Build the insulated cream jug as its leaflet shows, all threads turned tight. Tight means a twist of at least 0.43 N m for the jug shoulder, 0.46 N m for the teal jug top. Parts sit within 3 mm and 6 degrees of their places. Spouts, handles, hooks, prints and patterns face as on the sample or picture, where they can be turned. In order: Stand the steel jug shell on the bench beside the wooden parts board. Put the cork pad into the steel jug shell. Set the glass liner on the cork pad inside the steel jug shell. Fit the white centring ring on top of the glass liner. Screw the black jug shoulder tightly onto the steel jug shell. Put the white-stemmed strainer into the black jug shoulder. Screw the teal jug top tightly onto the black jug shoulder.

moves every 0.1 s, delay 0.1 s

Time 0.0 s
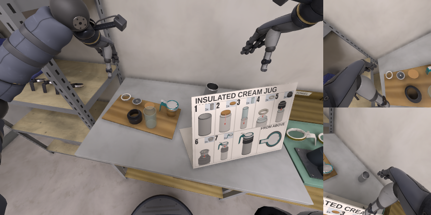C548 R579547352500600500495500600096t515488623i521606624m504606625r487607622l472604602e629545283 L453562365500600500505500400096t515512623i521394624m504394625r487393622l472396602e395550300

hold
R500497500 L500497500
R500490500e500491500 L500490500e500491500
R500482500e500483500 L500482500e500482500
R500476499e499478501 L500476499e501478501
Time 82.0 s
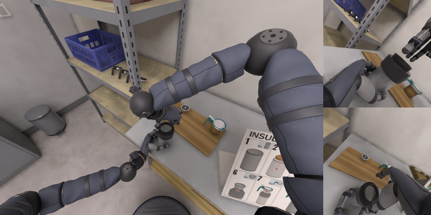C548 R508607331500600500581500558089t515494624i523597627m506600625r490540566l479540559e560528320 L506640327593519531531501405063t515491624i521413626m504412625r488413621l473418609e399615256

R518501530
R521513536
R523519539
R525522540
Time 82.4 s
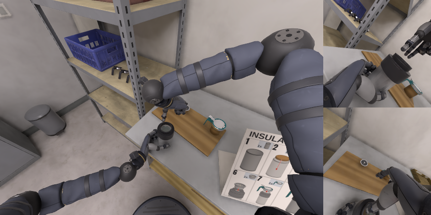C548 R516608344500600500581500558089t515494624i523597627m506600625r490540566l479539560e567528320 L506640327593519531531501405063t515491624i521413626m504412625r488413621l473418609e399615256

R525522541500500500500
R524522541
R524522541
R524522541
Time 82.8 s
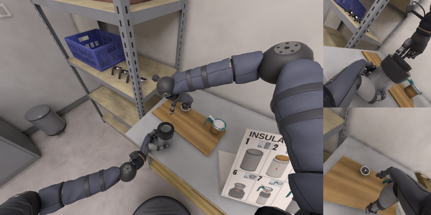C548 R527618361500600499581500558089t515494624i523597627m506600625r490540566l479539560e573535320 L505640327593519531531501405063t515491624i521413626m504412625r488413621l473418609e399615256

R525522541
R524523539
R520523534
R514522526
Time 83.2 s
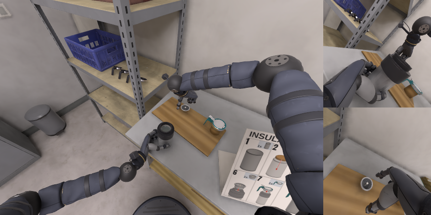C548 R537627378500600499581500558089t515494624i523597627m506600625r490540566l479539560e575542321 L505640327593519531531501405063t515491624i521413625m504412625r488413621l473418609e399615256

R508519514
R503514505
R500507501
R499503500
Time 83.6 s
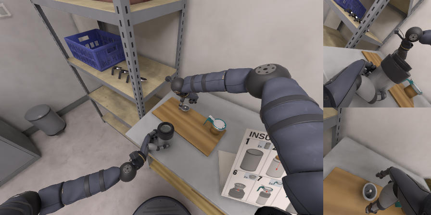C548 R540635384500600500581500558089t515494624i523597627m506600625r490540566l479539560e573549322 L505640327593519531531501405063t515491624i521413625m504412625r488414621l473418609e399615256

hold
hold
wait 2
R500507500t500502500i500506498m500499500
R499514499t500505500i500497499m500495500
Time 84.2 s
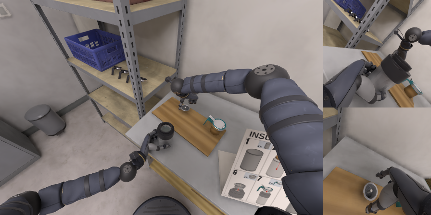C548 R540635384500600500581500558089t515494624i523597627m506600625r490540566l479539560e573549322 L506640327593519531531501405063t515491624i521413625m504412625r488414621l473418609e399615256

R499516499i500495499
R500514499t500504500m500495500
R501508499t500504500i500500499m500495500
Rt500504500i500498499
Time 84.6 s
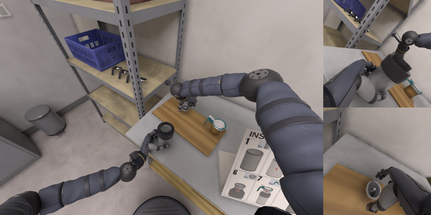C548 R540641384500600500581500558079t515499624i523592626m506595625r490540566l479539560e572553322 L506640327593519531531500405063t515491624i521413625m504412625r488414621l473418609e399615256

R500500500t500510501i500496500m500495500r500500499l500500499
Rt500501500i500498500m500499500r500500501l501500500
Rt500504500i500498500m500497500r500500499l500500499
Rt500499499i500498500m500497500r500500501l500500501
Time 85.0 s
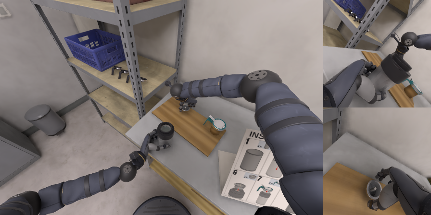C548 R540642383500600500581500558068t515507625i523590626m506589625r490540566l479539559e572553322 L505640327593519531531501405063t515491624i521413625m504412625r488414621l473418609e399615256

Rt500509500i500489500m500488500
Rt500501500i500498500m500496500
Rt500505500i500498500m500498500r500500499l500500499
Rt500501500i500497500m500496500r500500499l501500500
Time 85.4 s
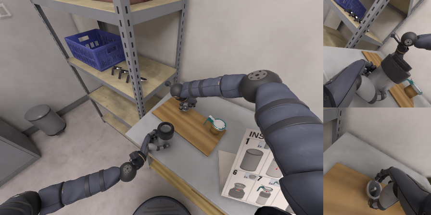C548 R540642383500600500581500558056t515511625i523583626m506581626r490540567l478539560e572553322 L506640327593519531531501405063t515491624i521413625m504412625r488414621l473418609e399615256

Rt500503500
Rt500504500i500496500
Rt500501500i501500500m500499500
Rt500505499i500498499m500498499r500500499l500501499
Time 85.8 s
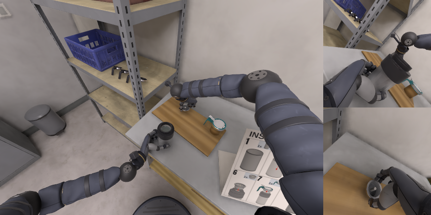C548 R540642383500600500581500558053t515512625i523580626m506579626r490540566l479539560e572553322 L506640327593519531531501405063t515491624i521413625m504412625r488414621l473418609e399615256

Rm500497499r500500497l500500497
Rt500506500i500497500m500496499
R500499500t500506500r500500497l500500497
R500491500i500497500r500500497
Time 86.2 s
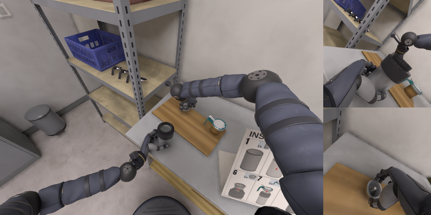C548 R540642383500600500581500558052t515512624i524580625m506579625r490540563l479539557e572553322 L506640327593519531531501405063t515491624i521413625m504412625r488414621l473418609e399615256

R499482498l500501498
R496471493r500501498l500501498
R492465487
R486465477
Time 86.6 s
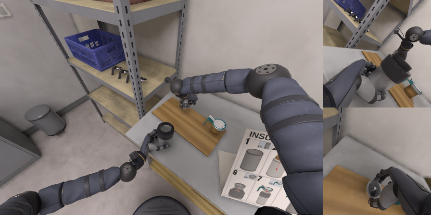C548 R539633381500600500581500558052t515512624i524579625m506578625r490540560l478540554e574549322 L505640327593519531531501405063t515491624i521413625m504412625r488414621l473418609e399615256

R480470467r499501499
R476474461
R474476459e494479498
R474477457
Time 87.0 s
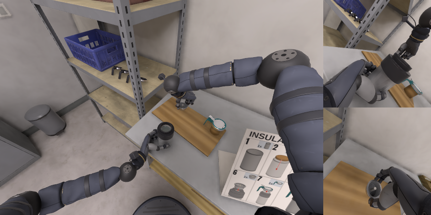C548 R530620367500600500581500558052t515512624i524579625m506578625r490541559l478540554e575539321 L505640327593519531531501405063t515491624i521413625m504412625r488414621l473418609e399615256

R474477457
R474477457
R474477457
R473477457
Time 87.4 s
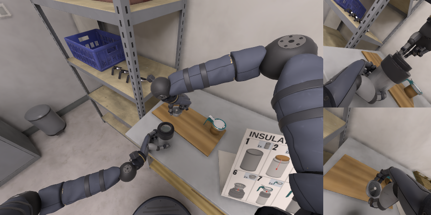C548 R521611351500600501581500558052t515512624i524579625m506578625r490541559l478540554e571531320 L506640327593519531531501405063t515491624i521413625m504412625r488414621l473418609e399615256

R473478458
R476483462
R481490468
R488500481
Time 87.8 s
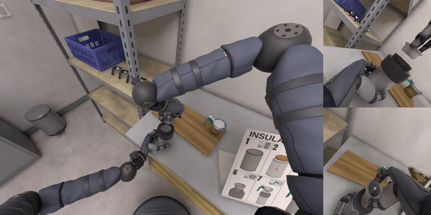C548 R509602332500600501581499558052t515512624i524579625m506578625r490541559l478540554e563526319 L506640327593519531531501405063t515491624i521413625m504412625r488414621l473418609e399615256

R495508492
R499508499
R500504500
Lt502453486m501516497
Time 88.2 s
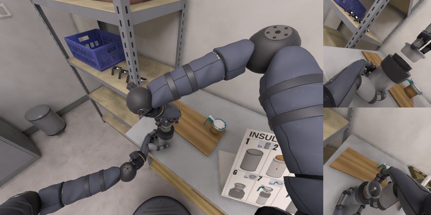C548 R507604328500600500581500558051t515512624i524579625m506578625r490541559l478540554e560527320 L506640327593519531531500405063t515491624i521413625m504412625r488414621l473418609e399615256

hold
hold
R500505500
R500509499
R500509499500500501500
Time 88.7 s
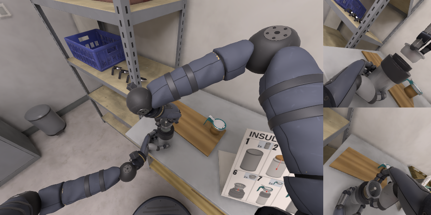C548 R507605328500600500581500558051t515512624i524579625m506578625r490541559l478540554e559527320 L506640327593519531531500405063t515491624i521413625m505412625r488413621l473418609e399615256

R500507500
R500508500
R500510500
R500510500
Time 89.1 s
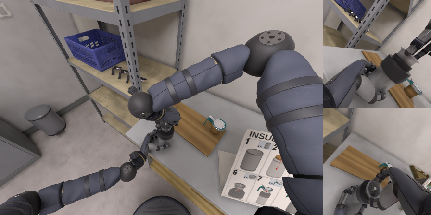C548 R507608328499600500581501558051t515512624i524579625m506578625r490541559l478540554e559530321 L506640327593519531531500405063t515491624i521413625m505412625r488414621l473418609e399615256

R500509500
R500506500
hold
hold
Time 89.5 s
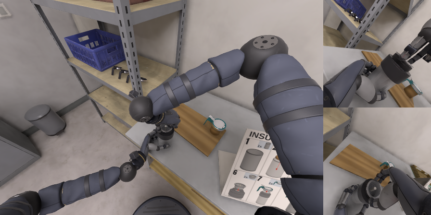C548 R507612328499600500581500558051t515512624i524579625m506578625r490541559l478540554e558532321 L506640327593519531531500405063t515491624i521413625m505412625r488414621l473418609e399615256

Rt500503500i500499500m500498500
Rt500501500i500500501m500500501
Rt500498500i500502500m500502500
Rt500497500i500503500m500503500
Rt500496500i500504500m500504500
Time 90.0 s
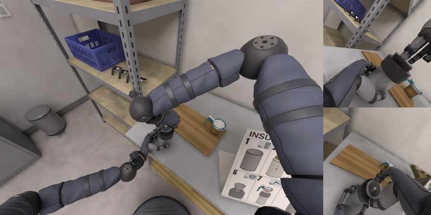C548 R507612328500600500581500558053t515512625i524581626m506579626r490541559l478540554e558532321 L505640327593519531531500405063t515491624i521413625m505412625r488414621l473418609e399615256

Rt500492500i500508500m500510500r500500502l500500501
Rt500487500i500514500m500516500r500499504l501499503
Rm500513500r500499505l501499504
Rm500507500r500499504l501499504
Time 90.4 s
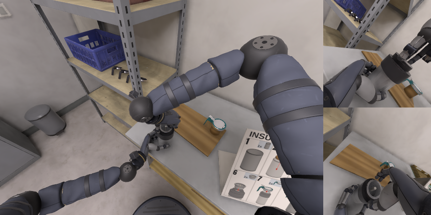C548 R507612328499600500581501558067t515506625i524587626m506587626r490541560l478540555e558532321 L506640327593519531531500405063t515491624i521413625m505412625r488414621l473418609e399615256

Rr500500502l500500502
R501496500r500500502l500500501
R502489501l500500501
R509486502500499500500
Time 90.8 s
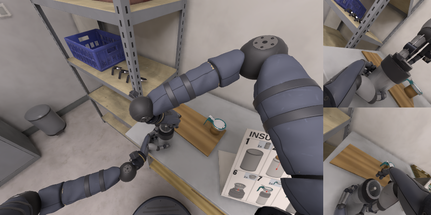C548 R507612328499600500581501558085t515496625i524597626m506597626r490540565l478539559e559531321 L506640327593519531531500405063t515491624i521413625m505412625r488414621l473418609e399615256

R522488505500498499500e522487495
R535495508500497499500e534489494 L500500500499502500500
R545502510500497500500 L500500501499506500500
R550507511500497500500 L500500502500512500500
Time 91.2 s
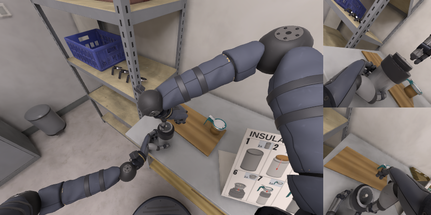C548 R513607330500600500580500560085t515496625i524597626m506597626r490540566l478539560e568527319 L506639327593519530531500405063t515491624i521413625m505412625r488413621l473418609e399615257

R552508512500496500500 L500500503501516499500
R546507511500496500500 L500499504500516499500
R536505508 L499499503500513500500e498499501
R529505506500498499500 L499500502500511500500
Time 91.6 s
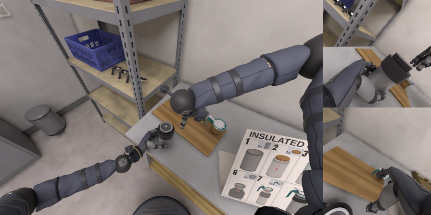C548 R536610335499600500576501565085t515496625i524597626m506597626r490540566l478539560e589527314 L506640328598519510510500401063t515491624i521413625m504412625r488413621l473418609e396612258

R528504506500498499500 L500500501499511500500
R533505507501497499500 L500500502499512500500
R540507510501497500500e537509478 L500500503500514500500e493457555
R546508511500497500500e543518472 L500500503500515500500
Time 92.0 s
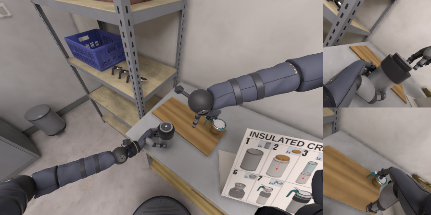C548 R550612338500600500574500567085t515496625i524597626m506597626r490540566l478539560e602528308 L506639328598519494494500400063t515491624i521413625m504413625r488414621l473418609e394605269

R549508511500497500500e546524466 L501500502499514500500e505467539
R547509510501497500500e540522465 L501500501499510500500
R541511508501497499500e531521469
R528512506500497499500e521520478
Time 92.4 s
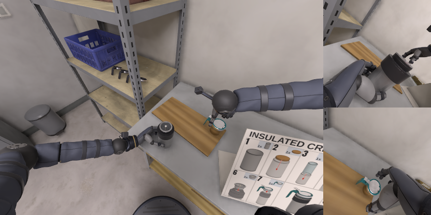C548 R569616342500600500571500571085t515496625i524597626m506597626r490540566l478539560e619537294 L505639328595520476475500403063t515491624i521413625m504412625r488414621l473418609e394591285

R514513503500498500500e509513490
R504511501
R500506501 Lt504453486m500516497
hold
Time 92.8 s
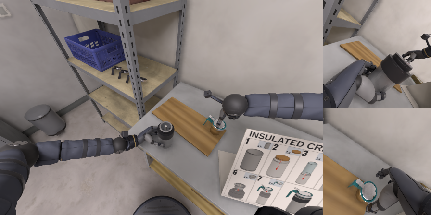C548 R577621344500600500568500573085t515496625i524597626m506597626r490540566l478539560e625543288 L505640328595519475474500403063t515491624i521413625m505412625r488413621l473418609e394591285

R500500500
hold
hold
R500506500
R500513500
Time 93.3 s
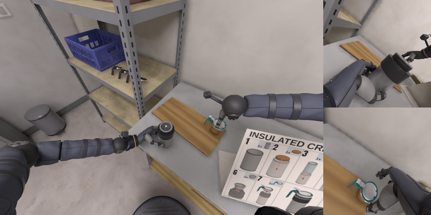C548 R578621344500600501568499573085t515496625i524597626m506597626r490540566l478539560e625543288 L505640328595519475474500403063t515491624i521413625m504412625r488413621l473418609e395591285

R501519500
R501520499500499501500
R500518500
R500513500
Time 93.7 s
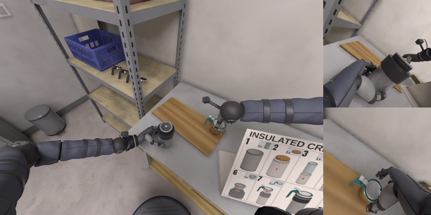C548 R578629344500600500568500573085t515496625i524597626m506597626r490540566l478539560e624546290 L506640328595519475474500403063t515491624i521413625m504412625r488413621l473418609e395591285

R500507500
hold
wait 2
Rt500504500i500496500m500496500
hold
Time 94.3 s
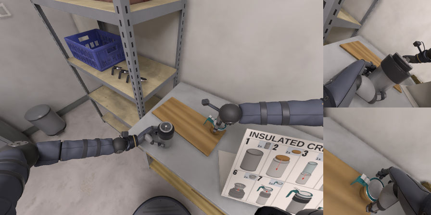C548 R578632344499600501568500573085t515496625i524597626m506597626r490540566l478539560e624547290 L505640328595519475474500403063t515491624i521413625m504412625r488413621l473418609e395591285

Rt500504500i500496500m500496500
Rt500504500i500496500m500495500
Rt500504500i500496500m500495500
Rt500504500i500496500m500495500
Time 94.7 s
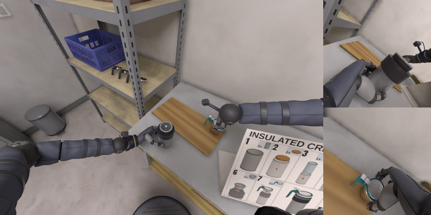C548 R578632344499600501568500573075t515502625i524591626m506592626r490540566l478539560e624547290 L506640328595519475474500403063t515491624i521413625m504412625r488413621l473418609e395591285

Rt500504500i500496500m500495500
Rt500504500i500496500m500495500
Rt500504500i500496500m500495500
Rt500499500i500496500m500500499
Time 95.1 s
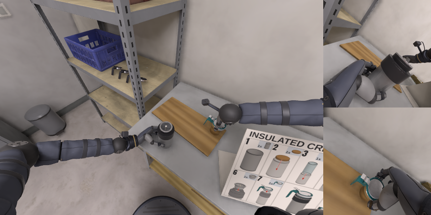C548 R578632344499600501568500573065t515506625i524586626m506585626r490540566l478539560e624547290 L506640328595519475474500403063t515491624i521413625m504412625r488413621l473418609e395591285

Rt500508500m500496499r500500499
Rt501527497i499489499m500488497r500500497l501500498
Rt503544491i498481498m500480496
Rt504546489i498478497m500478495r500500497l501500497
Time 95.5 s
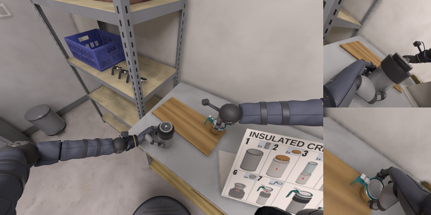C548 R578632344499600501568500573062t515507624i524585626m506584625r490540565l479539559e624547290 L506640328595519475474500403063t515491624i521413625m504412625r488413621l473418609e395591285

Rt504547487i498475496m499475494r500500497
Rl501500497
R500499500r500500497
R500496500l500500498
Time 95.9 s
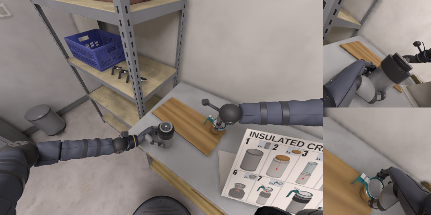C548 R578632344499600501568500573060t515509625i524584625m505584625r490540561l479539555e624547290 L505640328595519475474500403063t515491624i521413625m504412625r488413621l473418609e395591285

R500494500r500501497l500500498
R500494500
R500495500r500501498l500501498
hold
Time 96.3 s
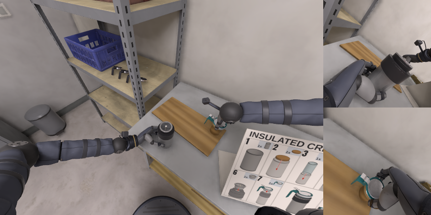C548 R578630344500600501568500573060t515509625i524584625m505584625r490541558l479539553e624547290 L505640328595519475474500403063t515491624i521413625m504412625r488413621l473418609e395591285

hold
Rr500501499l500501499
hold
R499495499
R499485499500499500500r499501499l500501499
R497473500500497500500
